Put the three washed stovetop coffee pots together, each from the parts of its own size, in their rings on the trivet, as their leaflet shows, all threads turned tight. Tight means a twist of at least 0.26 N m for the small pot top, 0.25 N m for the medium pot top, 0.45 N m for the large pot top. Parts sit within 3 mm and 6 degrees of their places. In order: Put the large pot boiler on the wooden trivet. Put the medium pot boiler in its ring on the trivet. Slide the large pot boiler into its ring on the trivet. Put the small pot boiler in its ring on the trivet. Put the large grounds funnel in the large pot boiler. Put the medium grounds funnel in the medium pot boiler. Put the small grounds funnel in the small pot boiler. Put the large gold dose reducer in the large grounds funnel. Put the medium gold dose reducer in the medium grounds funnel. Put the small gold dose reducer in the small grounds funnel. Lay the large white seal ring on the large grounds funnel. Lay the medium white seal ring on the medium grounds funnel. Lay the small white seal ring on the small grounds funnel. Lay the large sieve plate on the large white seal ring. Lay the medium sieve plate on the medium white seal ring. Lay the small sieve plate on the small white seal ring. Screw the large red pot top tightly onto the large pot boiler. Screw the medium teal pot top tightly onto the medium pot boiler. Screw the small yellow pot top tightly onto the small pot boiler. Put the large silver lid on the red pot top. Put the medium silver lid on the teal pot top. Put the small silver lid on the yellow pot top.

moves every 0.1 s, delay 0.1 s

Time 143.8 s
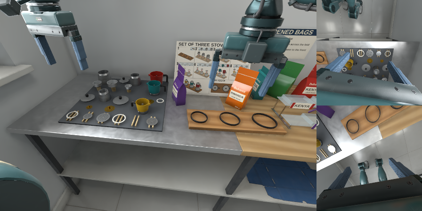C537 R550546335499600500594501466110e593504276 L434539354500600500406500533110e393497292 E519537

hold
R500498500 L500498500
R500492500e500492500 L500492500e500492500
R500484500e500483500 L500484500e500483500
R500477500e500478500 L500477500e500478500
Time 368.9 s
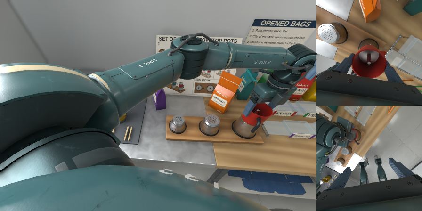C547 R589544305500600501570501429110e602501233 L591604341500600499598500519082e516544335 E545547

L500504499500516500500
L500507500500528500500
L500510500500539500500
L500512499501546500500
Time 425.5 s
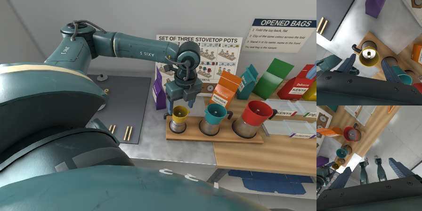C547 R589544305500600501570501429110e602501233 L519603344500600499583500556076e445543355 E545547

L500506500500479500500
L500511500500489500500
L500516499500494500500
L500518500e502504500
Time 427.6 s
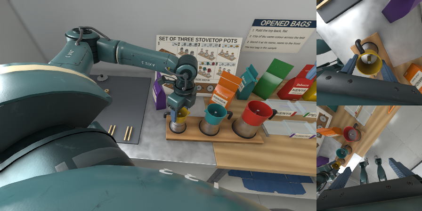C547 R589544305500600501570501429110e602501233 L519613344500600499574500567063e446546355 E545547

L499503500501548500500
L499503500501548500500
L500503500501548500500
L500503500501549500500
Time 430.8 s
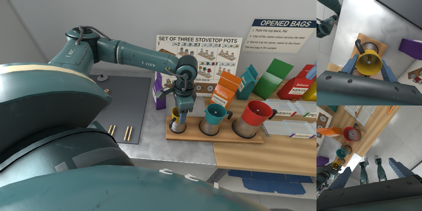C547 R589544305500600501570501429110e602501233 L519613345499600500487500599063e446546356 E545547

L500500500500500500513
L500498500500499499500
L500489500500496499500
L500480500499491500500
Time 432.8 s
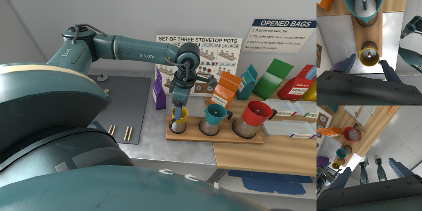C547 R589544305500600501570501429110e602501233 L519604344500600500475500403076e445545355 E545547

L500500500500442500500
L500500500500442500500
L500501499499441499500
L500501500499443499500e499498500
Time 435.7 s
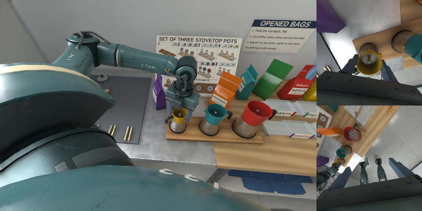C547 R589544305500600501570501429110e602501233 L520614345501600500573500431062e446549355 E545547

L498511501501548501500
L498511501501548501500
L498510501502548501500
L498511501502548501500
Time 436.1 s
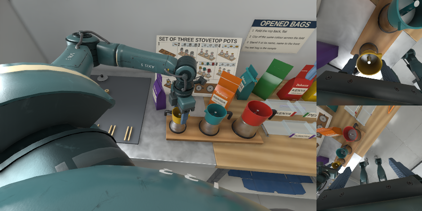C547 R589544305500600501570501429110e602501233 L519614345501600499511499401062e445549355 E545547

L499511502502547501500
L499511502503547501500
L499510502503548500500
L499510502503548500500
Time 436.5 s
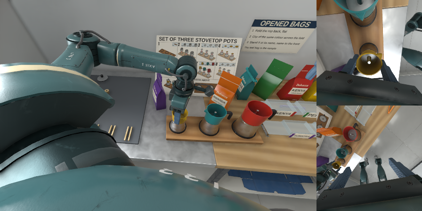C547 R589544305500600501570501429110e602501233 L519614344500600498453498412062e446548356 E545547

L499511503503548500500
L499511502503548499500
L500511502502548498500
L500510502502548498500
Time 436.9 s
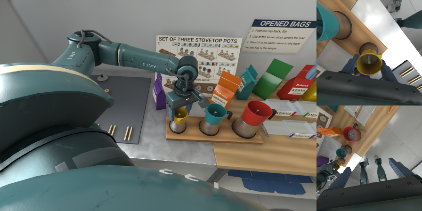C547 R589544305500600501570501429110e602501233 L519614345498600499404498472062e447548356 E545547

L500511502501548498500
L500510502501547498500
L500510502501544498500
L500510502500540498500
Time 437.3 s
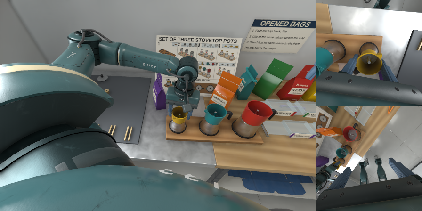C547 R589544305500600501570501429110e602501233 L519614345498600500405498532062e447548356 E545547

L500511501500534499500
L500511501500528499500
L500510501499523499500
L500511501499519499500
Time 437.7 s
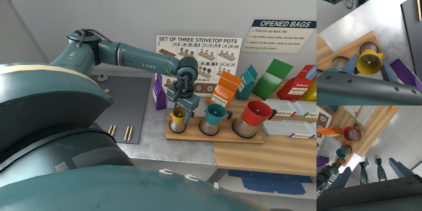C547 R589544305500600501570501429110e602501233 L519614345499600501435499576062e446547356 E545547

L500511500499514499500
L500511500499510500500
L500511500498507500500
hold
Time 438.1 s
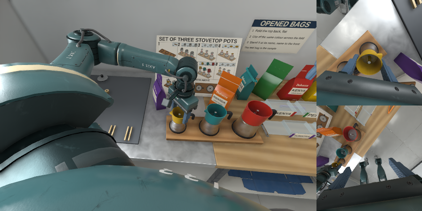C547 R589544305500600501570501429110e602501233 L519614345499600501447499585062e446547356 E545547

L500511500
hold
L500501501499500500500
L500500500
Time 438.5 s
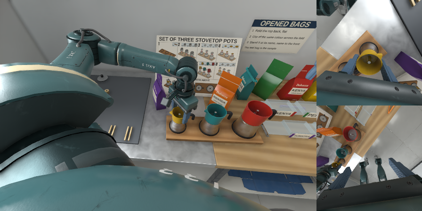C547 R589544305500600501570501429110e602501233 L519614345499600501449499586062e446547356 E545547

L500499499499500500512
hold
hold
hold
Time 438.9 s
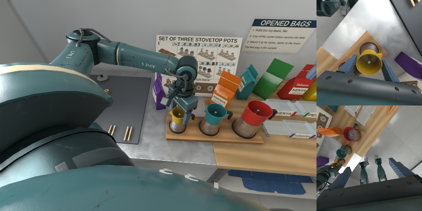C547 R589544305500600501570501429110e602501233 L519613344499600500449499586074e446547355 E545547

L500499500
L500497500
L500497500
L500498500
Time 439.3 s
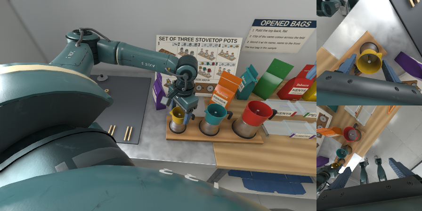C547 R589544305500600501570501429110e602501233 L519613344499600500449500586074e446547355 E545547

hold
hold
L500499500
L500491500
L498480501500499500500
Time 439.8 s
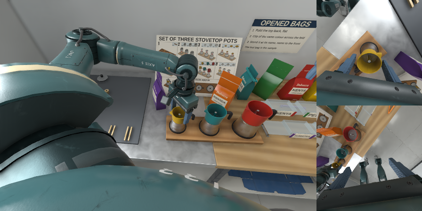C547 R589544305500600501570501429110e602501233 L519612344499600500449500586074e446547355 E545547

L493469503499496500500
L484463505499491500500
L469470510500482500500
L456482514500475500460
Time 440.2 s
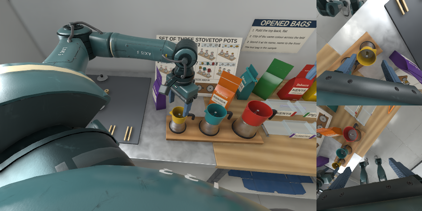C547 R589544305500600501570501429110e602501233 L516600346500600499444500583074e441543354 E545547

L450493516500471500460
L448499517500470500462
L448504517499470500500
L448506517499470500500
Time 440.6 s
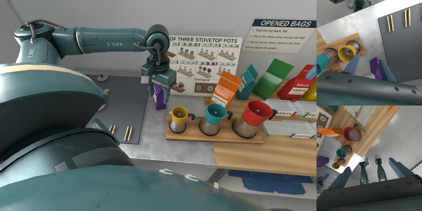C547 R589544305500600501570501429110e602501233 L495595352500600500415500553052e421540345 E545547

L449508517500470500500
L449510517500470501500
L449512517500471501500e471497469
L449513517500471500500e475499469
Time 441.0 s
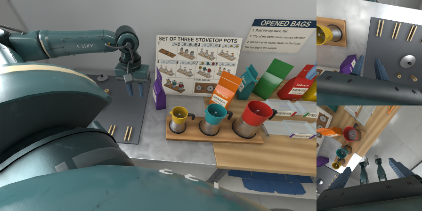C547 R589544305500600501570501429110e602501233 L474598359500600500401500511032e404538331 E545547

L450514517500471500500
L450515517500471500500
L450517516500472500500
L451518516500472500500
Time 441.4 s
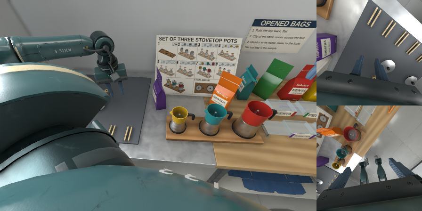C547 R589544305500600501570501429110e602501233 L449605367500600499407500463032e394536317 E545547

L452520516500472500500
L453521516500473500500e496501492
L459521514501477501500e498503496
L467521511501481501500e499504499
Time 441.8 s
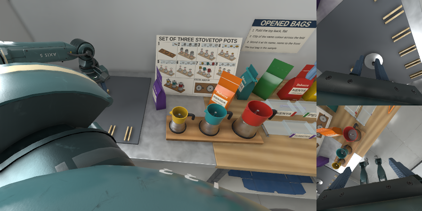C547 R589544305500600501570501429110e602501233 L431613373500600499426500433032e392536313 E545547

L478518507500487500500e501502502
L488514504500493500500
L495508501
hold
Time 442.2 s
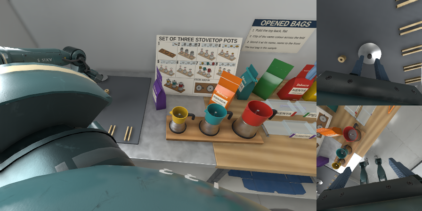C547 R589544305500600501570501429110e602501233 L421620376500600499442499419032e392536313 E545547

L500500500
hold
L500502500
L500509499
L500516499
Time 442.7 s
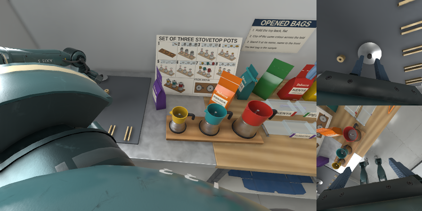C547 R589544305500600501570501429110e602501233 L420621376500600500442499419032e392536314 E545547

L500516499
L500512499
L500506500
hold
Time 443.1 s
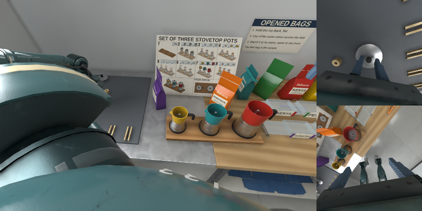C547 R589544305500600501570501429110e602501233 L420627376500600499442499419032e393537316 E545547

hold
L500500500500500500468
hold
hold
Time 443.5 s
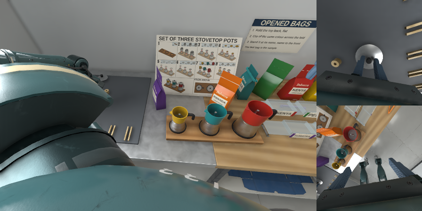C547 R589544305500600501570501429110e602501233 L420628376500600499442499419017e394537316 E545547

hold
hold
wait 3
L501491499
L505481498500499500500
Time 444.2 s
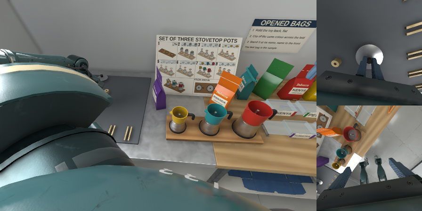C547 R589544305500600501570501429110e602501233 L420628376500600499442499419015e393536316 E545547

L517475494
L530474489500499500500e497499494
L540476486500498500500e500502500
L545478485500498499500e502502504
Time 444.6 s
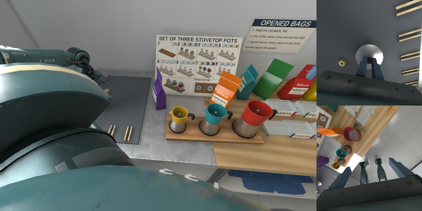C547 R589544305500600501570501429110e602501233 L427618373499600500443500418015e392536313 E545547

L548481485500498499500e505502510
L549483485499498499500e508502515
L550484485499498500500e511505521
L550486485499498500500
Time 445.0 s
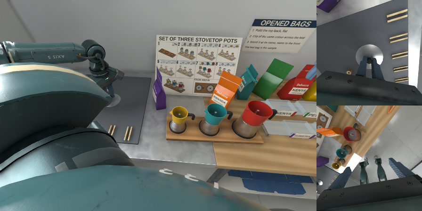C547 R589544305500600501570501429110e602501233 L447610367500600500446500416015e394536317 E545547

L550486486500498499500
L549487486500497499500
L550487486
L550488487499498500500
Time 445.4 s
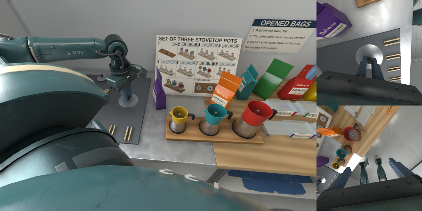C547 R589544305500600501570501429110e602501233 L468604361500600500449500414015e402538328 E545547

L550488487499498500500
L550488488500498500500
L551489488500498499500
L551490489500497499500
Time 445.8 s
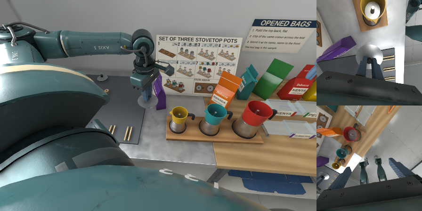C547 R589544305500600501570501429110e602501233 L490599356499600500451500413015e417540342 E545547

L551490489e549498525
L551490489500498500500
L551490490500498500500
L552490490500498499500
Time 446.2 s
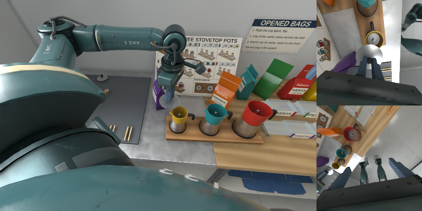C547 R589544305500600501570501429110e602501233 L515594350499600500455500411015e443540355 E545547

L552491491500498499500
L552491491500497499500
L551492492
Re500500500 L551492493500498500500e551493497
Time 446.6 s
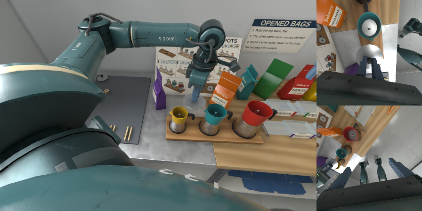C547 R589544305500600501570501429110e602501233 L537590347500600500458500409015e466539357 E545547

L551492493500498500500
L552493494500498499500
L552494495501498499500
L552495495501498499500
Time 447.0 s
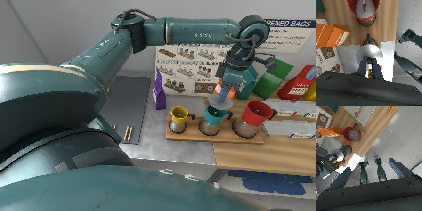C547 R589544305500600501570501429110e602501233 L556588344499600499460499408015e483537355 E545547

L552496495501498499500
L552497496500498499500
L546500498500498499500
L538504499501498499500
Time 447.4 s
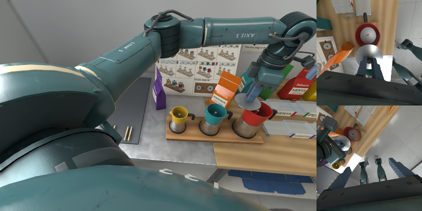C547 R589544305500600501570501429110e602501233 L581586342499600499464499407015e509536342 E545547

L525507500
L514509500
L506507501
L502503501500500500500
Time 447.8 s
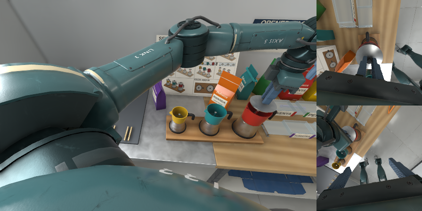C547 R589544305500600501570501429110e602501233 L591589341500600500465500406015e516536336 E545547

hold
hold
hold
L499502501
L499504500
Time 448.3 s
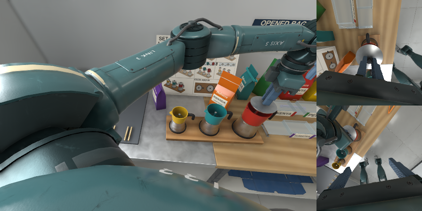C547 R589544305500600501570501429110e602501233 L591589341500600500465500406015e516537335 E545547

L499505500
L500505500
L500505500
L500505499
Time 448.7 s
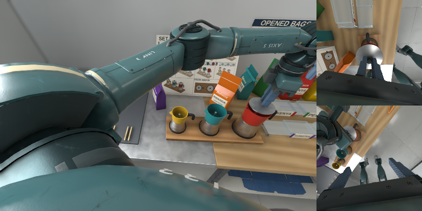C547 R589544305500600501570501429110e602501233 L591591341500600500465500406015e516538335 E545547

L499505500
L500505500
L500505500
L500504500500500500510
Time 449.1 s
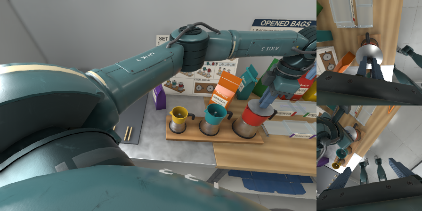C547 R589544305500600501570501429110e602501233 L591593341500600500465500406015e516539336 E545547

L500502500
L500501500
hold
hold
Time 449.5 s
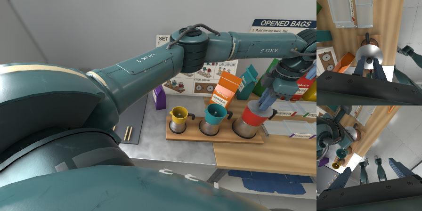C547 R589544305500600501570501429110e602501233 L591595341500600500465500406025e516539335 E545547

hold
L499490500
L495480501
L479479504500499500500
L461485507
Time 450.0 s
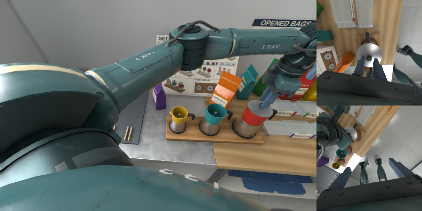C547 R589544305500600501570501429110e602501233 L589589341500600500465500406025e512537339 E545547

L450491509500499500500
L446496509499498500507
L446500509
L445502510499499501500
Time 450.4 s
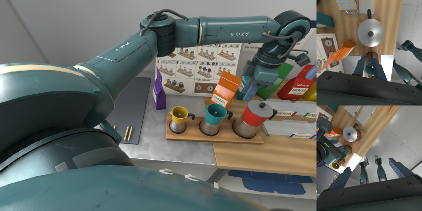C547 R589544305500600501570501429110e602501233 L568586345501600500467501405031e490536352 E545547

L445504510500498501500
L444505510
L445505510499499501500
L445506510499499501500
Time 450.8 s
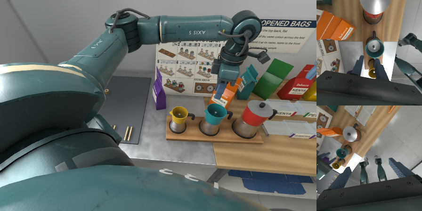C547 R589544305500600501570501429110e602501233 L548587349501600501469501405032e473537357 E545547

L445506510500498501500
L445506510500498500500
L446507510
L445508510499499501500
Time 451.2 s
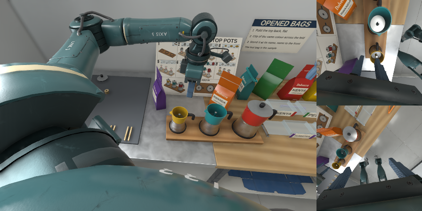C547 R589544305500600501570501429110e602501233 L521590353501600501472501404032e443539355 E545547

L445508510499498501500
L446508509
L447507509500499500500
L446508510500498501500
